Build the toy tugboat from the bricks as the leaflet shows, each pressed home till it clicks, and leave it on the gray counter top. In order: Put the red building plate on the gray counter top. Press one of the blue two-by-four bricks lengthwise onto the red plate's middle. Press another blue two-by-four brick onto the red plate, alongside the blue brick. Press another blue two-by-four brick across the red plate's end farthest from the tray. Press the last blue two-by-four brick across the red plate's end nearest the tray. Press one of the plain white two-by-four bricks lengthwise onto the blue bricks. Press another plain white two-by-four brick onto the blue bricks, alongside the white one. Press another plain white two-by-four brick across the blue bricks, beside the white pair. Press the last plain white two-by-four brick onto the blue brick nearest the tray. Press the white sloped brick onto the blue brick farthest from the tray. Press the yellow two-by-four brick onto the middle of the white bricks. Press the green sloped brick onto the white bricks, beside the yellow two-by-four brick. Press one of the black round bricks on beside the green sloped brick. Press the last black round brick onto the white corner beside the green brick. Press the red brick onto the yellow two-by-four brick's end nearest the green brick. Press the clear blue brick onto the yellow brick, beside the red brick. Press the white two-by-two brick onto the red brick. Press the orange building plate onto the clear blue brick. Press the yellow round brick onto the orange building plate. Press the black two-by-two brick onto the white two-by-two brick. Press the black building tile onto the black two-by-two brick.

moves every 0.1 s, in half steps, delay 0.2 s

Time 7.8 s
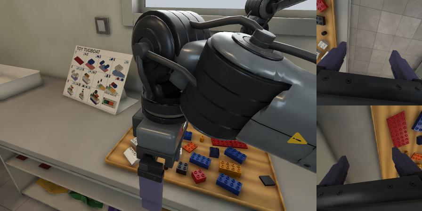C527 R581564413500600500466500406094e648467419 L503559303500600500466500406094e578528258

hold
B501501499
B503504496
B507508493
B511512489
B514516485
B517519482
B521523478
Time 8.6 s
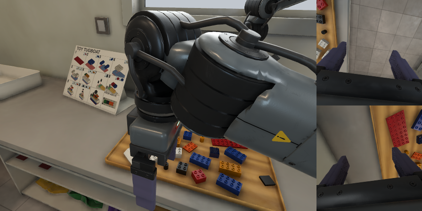C527 R580564413500600500464500407094e647467416 L500559304500600500464500407094e571528257

B524527475
B527530472
B530532469
B533535466
B536538463
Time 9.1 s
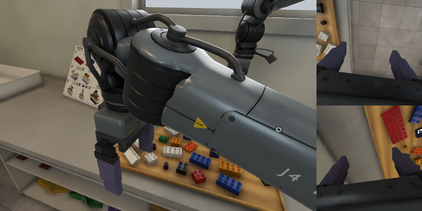C527 R575564411500600500454500411094e643467408 L484559312500600500454500411094e552528257

B538541460
B540544458
B542546456
B545547454
B547548453
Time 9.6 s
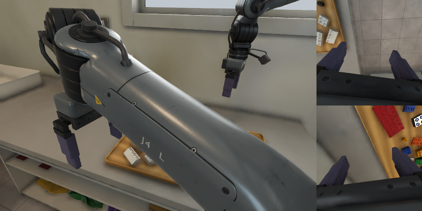C527 R569564409500600500441500419094e635467395 L463559325500600500441500419094e522528261

B548550452
B549552450
B549552449
B550552449
B550553448
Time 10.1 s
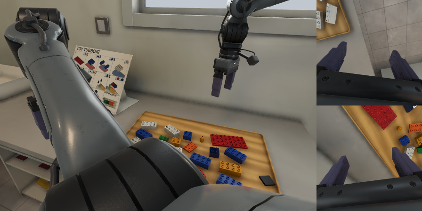C527 R560564409500600500427500432094e623467383 L441559346500600500427500432094e486528272

B551553448
B550553449
B550552449
B550552449
B548551451
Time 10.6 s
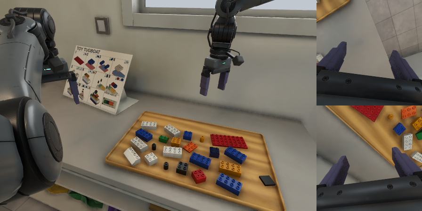C527 R552564410500600500415500448094e608467372 L422559372500600500415500448094e452528291

B547550452
B545548453
B544546455
B542544457
B540542459
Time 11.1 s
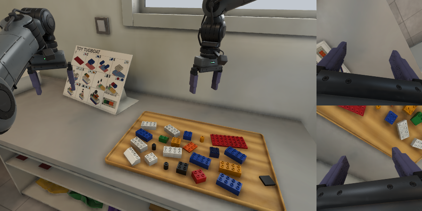C527 R544564412500600500407500463094e592467365 L410559397500600500407500463094e424528314

B537540461
B534537464
B532535467
B529532470
B526529473
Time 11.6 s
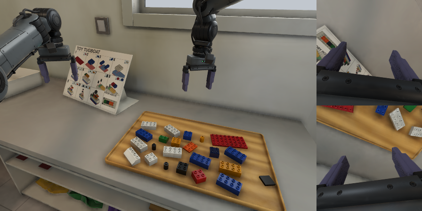C527 R539564416500600500403500477094e579467362 L404559420500600500403500477094e405528335

B522525476
B519521480
B516518483
B513514486
B510510490
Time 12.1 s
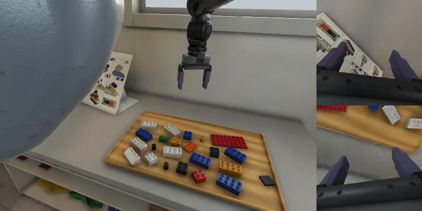C527 R535564418500600500401500486094e571467361 L401559435500600500401500486094e395528349

B506507494
hold
hold
hold
hold
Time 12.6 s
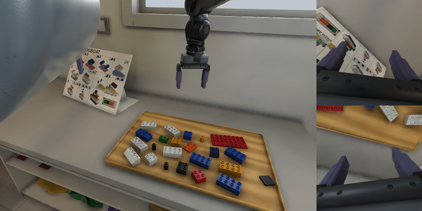C527 R534564419500600500401500489094e569467361 L401559439500600500401500489094e393528353

hold
R504520497500496500500
R513544492500490500500
R522572485500482500500
R529586479500474500495
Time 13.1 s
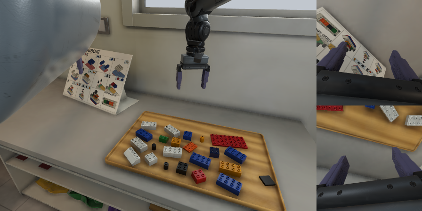C527 R535567418500600500401500487094e569469361 L401559439500600500401500489094e393528353

R538580475500468500500
R544562471502464500493
R546544472502462500500e519508478
R544532469500462500500e519508476
R542520473500464500500e522510469
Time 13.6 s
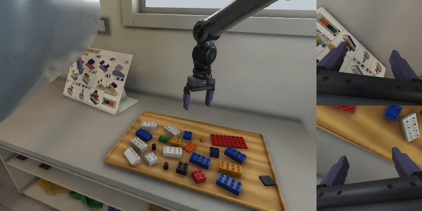C527 R545587412500600500409500459094e572475357 L401559439500600500401500489094e393528353

R546516470500464500496e524512467
R546508470500462500500e525506463
R544504471500462500500
R542502471500462500500
R542500471500462500495e521504460
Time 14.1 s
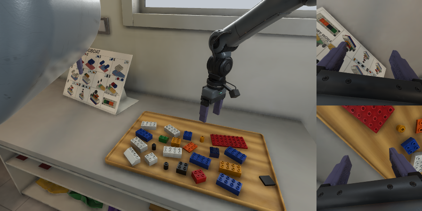C527 R557591404500600500429500430083e579477348 L401559439500600500401500489094e393528353

R544500471500462500500
R546500470500464500500
R544500471500464500500
R544500471500462500496
R544500471500462500500
